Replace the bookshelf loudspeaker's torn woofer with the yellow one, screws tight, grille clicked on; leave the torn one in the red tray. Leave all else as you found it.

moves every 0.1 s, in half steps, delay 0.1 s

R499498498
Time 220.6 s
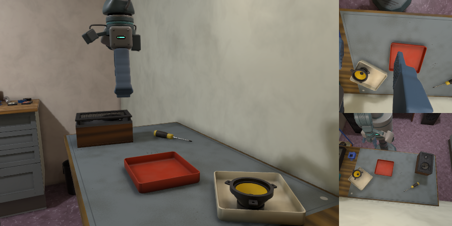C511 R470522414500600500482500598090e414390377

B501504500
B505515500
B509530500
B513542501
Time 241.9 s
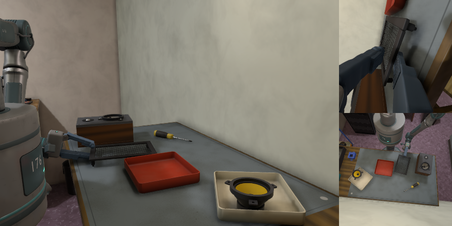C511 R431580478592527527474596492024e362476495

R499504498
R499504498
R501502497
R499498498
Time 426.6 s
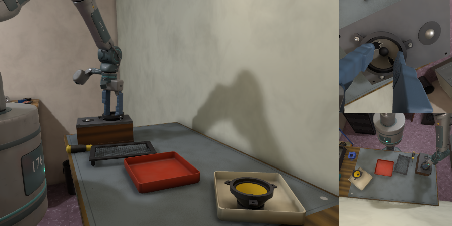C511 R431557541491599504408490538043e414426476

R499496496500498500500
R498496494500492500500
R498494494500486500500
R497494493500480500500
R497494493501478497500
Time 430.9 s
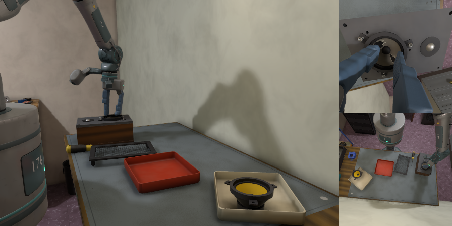C511 R431557539490599501401490511033e414426475

hold
R500486506501498502483
R504474516500494504500
R507470529500490511500
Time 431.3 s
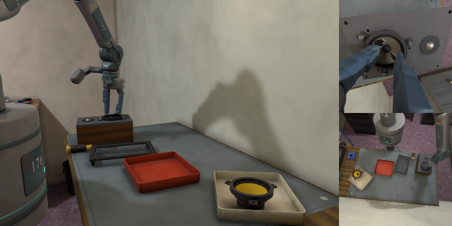C511 R431555541489599501401489510029e414426475

R511474543502488516500
R512484553501486519500
R512496553501486519500
R506506543501488514500
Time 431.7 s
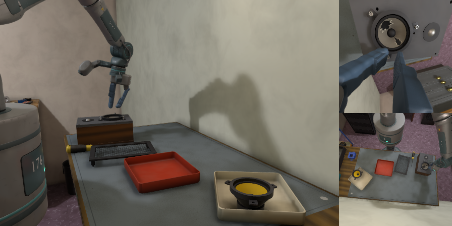C511 R434551551477597499403477501016e418432478

R500512528502492510500
R494516511
R494516500
R495508498
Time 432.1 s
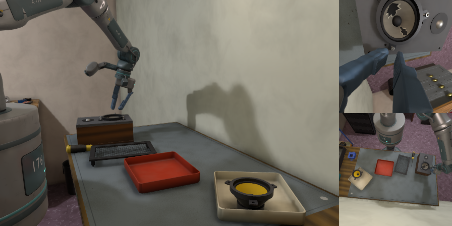C511 R435554556471596498405471496016e421443482

hold
hold
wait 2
R497500497500500500496
R498502494
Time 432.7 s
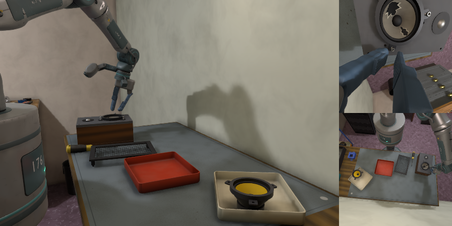C511 R434555556471596499404471496016e421443483

R497502493
R497502493
R498502494
R498502494
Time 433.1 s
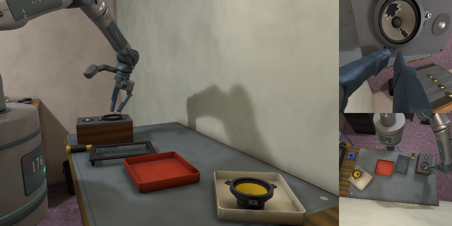C511 R434557555471596499404471496012e421443483

hold
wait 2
R497500497
R497504497
R497506497
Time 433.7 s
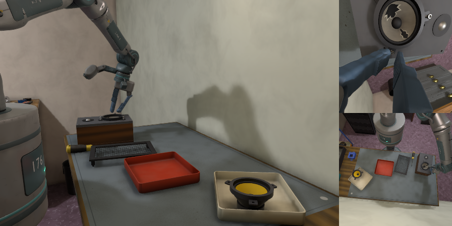C511 R434557555471596499404471496012e421443483

R497506497
R497504497
R497504497
hold
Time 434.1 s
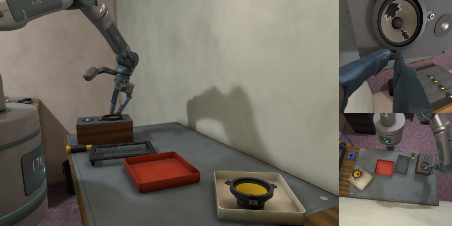C511 R433559555471596499405471496012e421444483

hold
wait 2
R497498499
R497500499
R497502497
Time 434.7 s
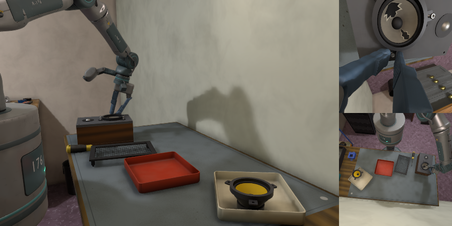C511 R433560555471596499404471496012e421445483

hold
R499500496
R499502498
R499502498
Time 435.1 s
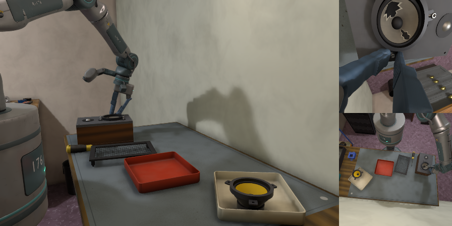C511 R433561555471596499404471496012e421445484

R499500498
R499498498
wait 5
R499496496
R499494496
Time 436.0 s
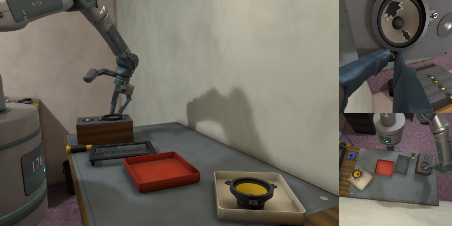C511 R433561555471596499405471496012e422445484

R499494498
hold
R501496497
hold
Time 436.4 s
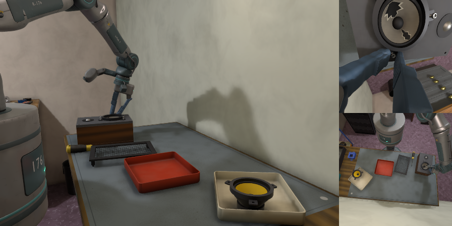C511 R433561555471596499404471496012e422445484

R501496497
hold
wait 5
R499498498500500500496
hold
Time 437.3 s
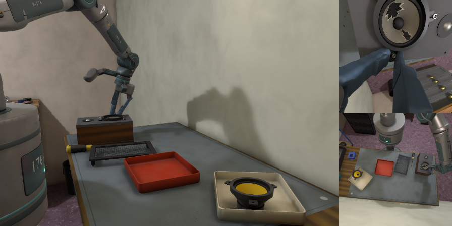C511 R434561555471596499405471496012e422445484

hold
R499498498502500499497
hold
hold
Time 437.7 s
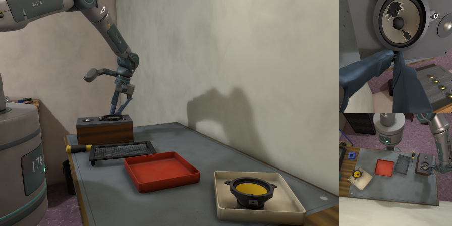C511 R434561555470596499405470496006e422445484

hold
R499496496
hold
hold
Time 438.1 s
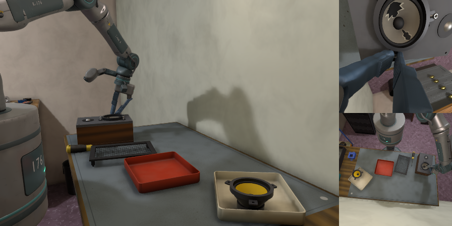C511 R434561555471596499405471496005e422445483

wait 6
R499496498
R499492498
R499488496
R499486496
R499482498
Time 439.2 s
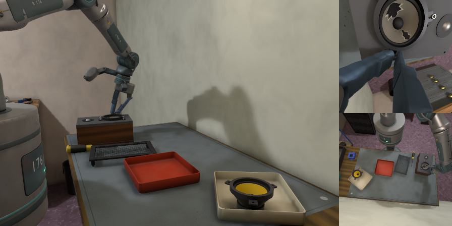C511 R434559555471596499404471496005e422444483

R497478499
R497476499
R497480497
R499488496
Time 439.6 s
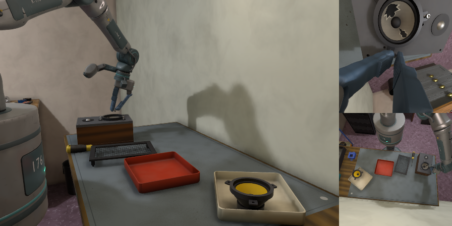C511 R434556555471596499404471496005e421442482

R499494496
hold
hold
R512494476500498500500
R528492450498494501500
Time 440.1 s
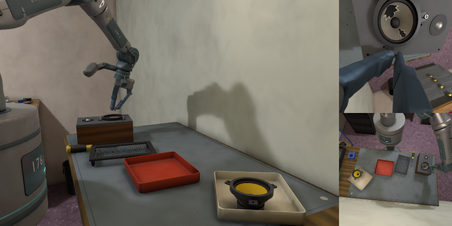C511 R434555555471596499404471496005e421441482

R541490430499490503500
R547492419499488503500
R553490410499488503500
R555490405499486503500
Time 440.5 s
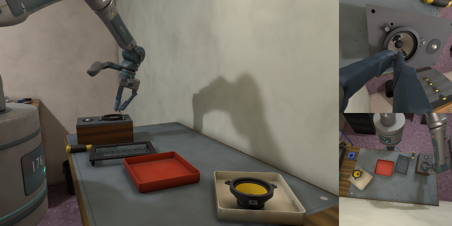C511 R442554542469595497405469490005e427435476

R557490404498484501500
R559492404496486501500
R557496404497486503500
R558496402497486503500
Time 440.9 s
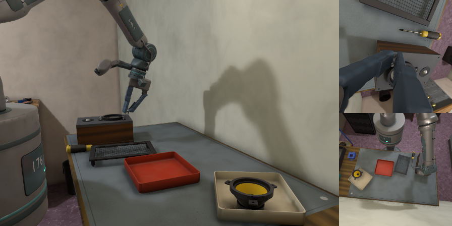C511 R455552521468595493408467480005e434429467

R558496402496486501500
R559496404496484501500
R557498404496484501500
R556498402496486501500
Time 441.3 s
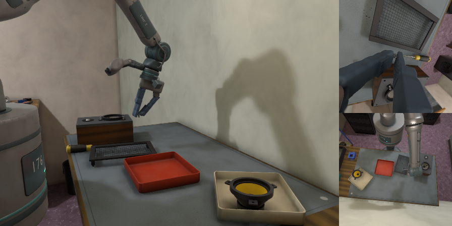C511 R468552500467594488411465470005e442426458

R558498402498486501500
R559498404499486503500
R559500404497486503500
R559500404496486501500
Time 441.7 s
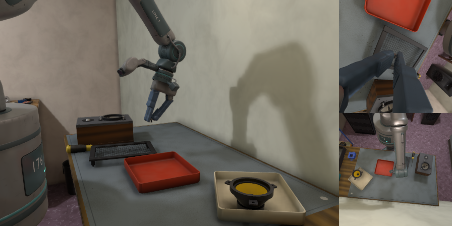C511 R481552479466593484416463461005e450425448

R559500404496484501500
R556500402496484501500
R559502404498486501500
R559502404498486501500
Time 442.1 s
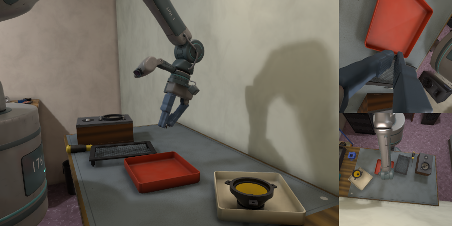C511 R494553458466592479422460453005e458426439

R559504404496486501500
R559504404496486501500
R559506404498486501500
R559508404498484501500
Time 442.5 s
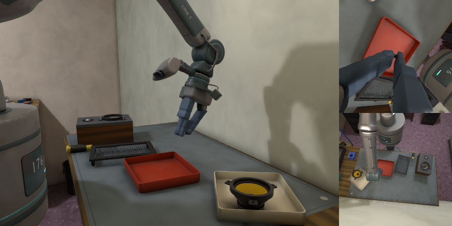C511 R507554438466591474428458445005e465429429

R559510405498484501500
R557514406496486501500
R554516414496488500500
R547520423497488499500
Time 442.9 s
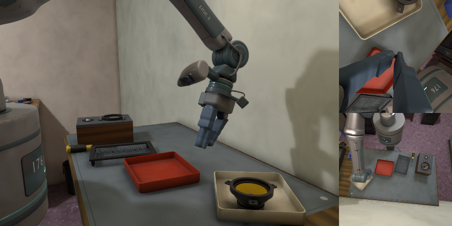C511 R520556417467590470435456438005e472435419

R537522440498490501500
R526524457498494501500
R515524477499496498500
R507522491
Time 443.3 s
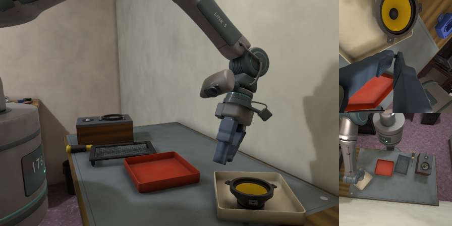C511 R528561404468589467440455434005e477442413

hold
R500502500
hold
hold
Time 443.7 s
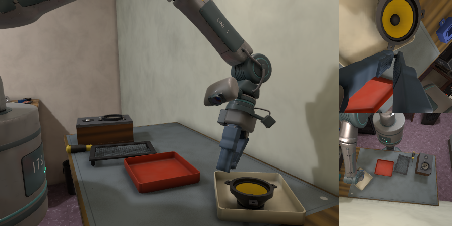C511 R530565402469589467440455434005e478445412

hold
hold
hold
R496498501
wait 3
R498500494
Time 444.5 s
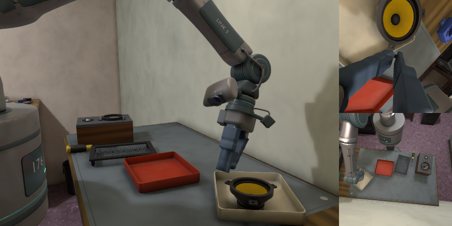C511 R529565402470589467440455434005e478445412

R498504490498500501500
R498508490
R497510493
R499508496
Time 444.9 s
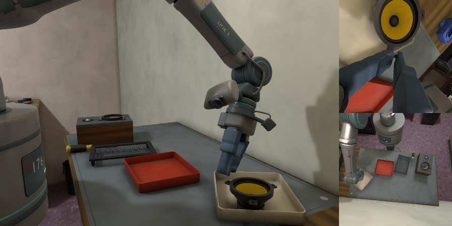C511 R529567400469589466440454434005e479446412

R497508499
R498508501
R498506501
hold
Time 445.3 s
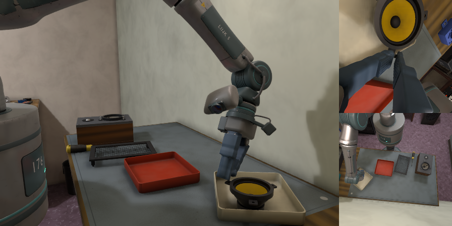C511 R529569400469589466440454434005e480447412

hold
R497498499
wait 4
R498498501
R498500501
R498502501
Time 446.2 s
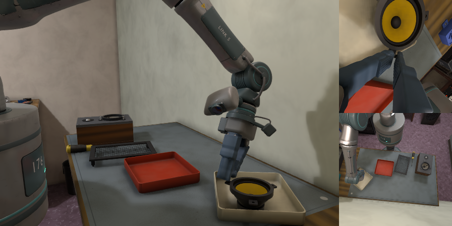C511 R530570400469589466440454434005e480448412

hold
R497500499
R498500501
R498502501
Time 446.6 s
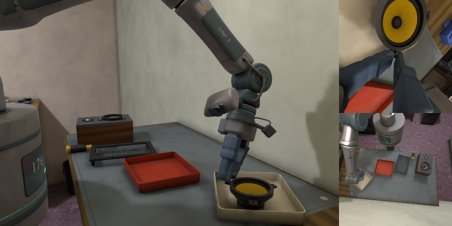C511 R530570400469589466440454434005e480448412

hold
hold
R497498499
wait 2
R498498501
hold
R498498501500500500506
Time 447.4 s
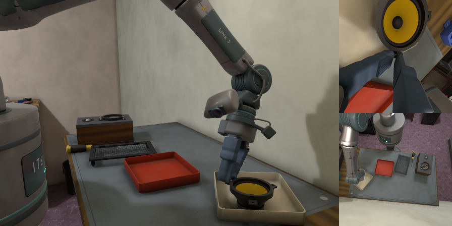C511 R530571400469589466440454434005e480449412

hold
hold
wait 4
R497496499
R498492501
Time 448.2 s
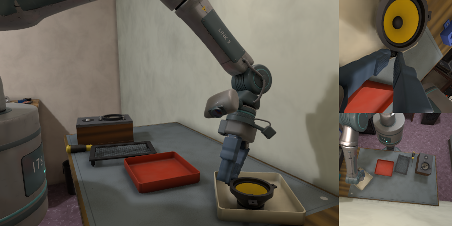C511 R530571400469589466440454434012e480449412

R501488502
R501484504
R502482506
R503480507
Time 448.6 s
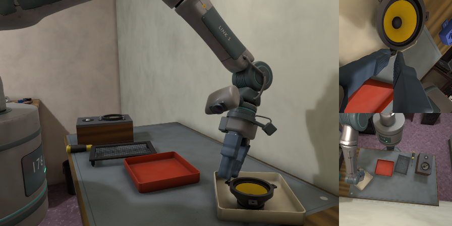C511 R530569401469589466440454434012e480448412

R505480507
R501486504
hold
hold
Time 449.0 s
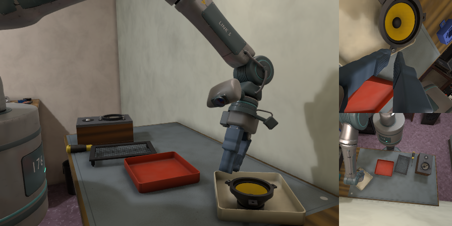C511 R531566402469589466440454434012e479447413

hold
R492486507500498500505
R484474519502494499500
R471468535502490499500
R457472549502486499500
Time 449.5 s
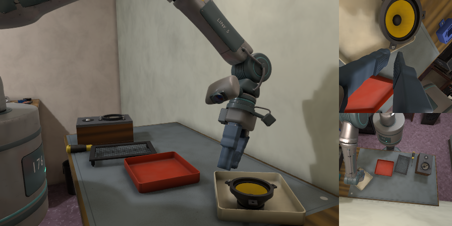C511 R530563404470589466442455433017e478444414

R444480565502482499500
R435486575502478499500
R428490580503476501500
R427490581504476500500
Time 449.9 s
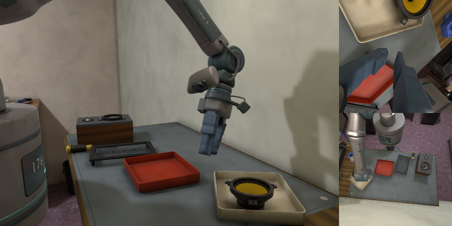C511 R519559417476590463451456425017e470433422

R428490578504478500500
R428490578504478500500
R427492581504476500500
R427492581504476500500
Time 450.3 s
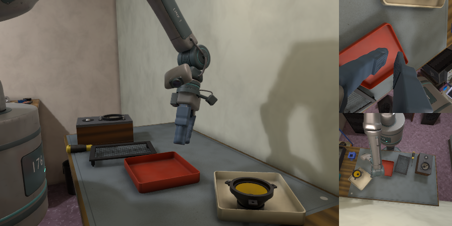C511 R503558435483591462465458416017e460425434

R428492580505476502500
R428490578505476502500
R428490578504478500500
R428490580504478500500
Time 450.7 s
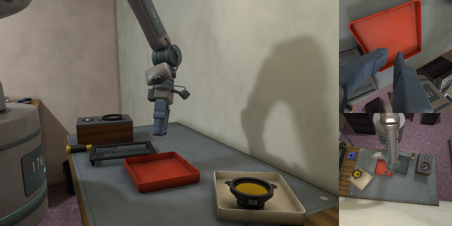C511 R487556453490592462482460410017e449420445

R428492580504476500500
R428492580504476500500
R428492578504476500500
R428492580505478502500
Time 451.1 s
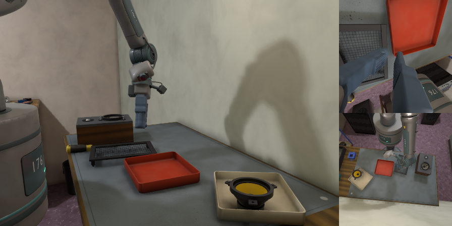C511 R472555472497593463499463407017e437418455

R428492580505478502500
R428492580504476500500
R427490581504476500500
R427490581504476500500
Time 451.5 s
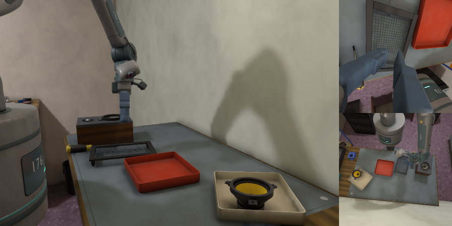C511 R456554490504594465516465408017e424417463

R428492580504476500500
R428492580505476502500
R428492580505476502500
R430492577504478500500
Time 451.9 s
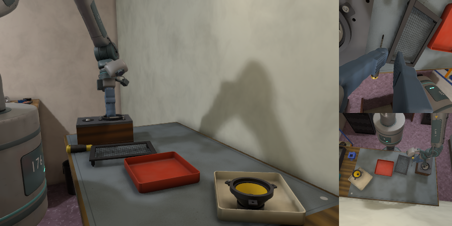C511 R440552508510594469533467411017e412419471

R434496572504480500500
R443500562504480500500
R458506547504484500500
R471514529503490501500
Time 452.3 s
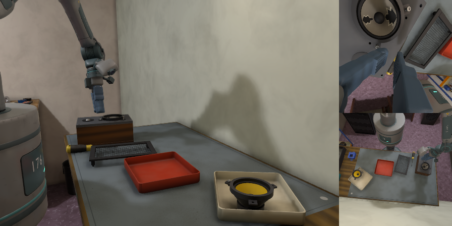C511 R426552524515595473547469417017e402423476

R485518512503496501500
R496518500
R500510496
hold
